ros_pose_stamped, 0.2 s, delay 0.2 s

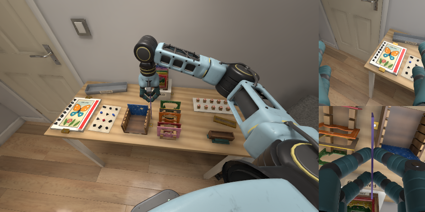R 505 -154 1026, 1 -1 -100, 33 94 0, 0, tips 19 -6 131, 19 7 131, -19 7 130, -19 -7 130. L 413 404 1244, 93 -4 -36, -4 -100 1, 112, tips 19 66 131, 19 -66 131, -19 -66 131, -19 66 131. Base. Head -24 49. Camera 125 -31 1418, 60 -27 -75, -41 -91 0
right_pose: {position: {x: 0.5050, y: -0.1544, z: 1.0259}, orientation: {x: 0.167, y: 0.986, z: -0.004, w: 0.007}}
right_gripper: {position: 0.0000}
right_thumb: {thumb_x: 0.0186, thumb_y: -0.0059, thumb_z: 0.1309}
right_index: {index_x: 0.0186, index_y: 0.0074, index_z: 0.1309}
right_middle: {middle_x: -0.0186, middle_y: 0.0069, middle_z: 0.1304}
right_ring: {ring_x: -0.0186, ring_y: -0.0066, ring_z: 0.1305}
left_pose: {position: {x: 0.4132, y: 0.4039, z: 1.2436}, orientation: {x: 0.824, y: -0.014, z: 0.566, w: 0.016}}
left_gripper: {position: 0.1117}
left_thumb: {thumb_x: 0.0186, thumb_y: 0.0661, thumb_z: 0.1310}
left_index: {index_x: 0.0186, index_y: -0.0661, index_z: 0.1310}
left_middle: {middle_x: -0.0186, middle_y: -0.0661, middle_z: 0.1310}
left_ring: {ring_x: -0.0186, ring_y: 0.0662, ring_z: 0.1310}
base: {forward: 0.0000, left: 0.0000, turn_left: 0.000}
head: {pan: -0.418, tilt: 0.854}

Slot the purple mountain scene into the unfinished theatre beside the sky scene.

right_pose: {position: {x: 0.5450, y: -0.1144, z: 1.0261}, orientation: {x: -0.315, y: 0.949, z: 0.007, w: 0.017}}
right_thumb: {thumb_x: 0.0186, thumb_y: 0.0050, thumb_z: 0.1259}
right_index: {index_x: 0.0186, index_y: -0.0085, index_z: 0.1229}
right_middle: {middle_x: -0.0186, middle_y: -0.0086, middle_z: 0.1224}
right_ring: {ring_x: -0.0186, ring_y: 0.0075, ring_z: 0.1235}
left_pose: {position: {x: 0.4131, y: 0.4040, z: 1.2436}, orientation: {x: 0.824, y: -0.014, z: 0.566, w: 0.016}}
base: {forward: -0.0002, left: -0.0001, turn_left: 0.000}
head: {pan: -0.416, tilt: 0.854}
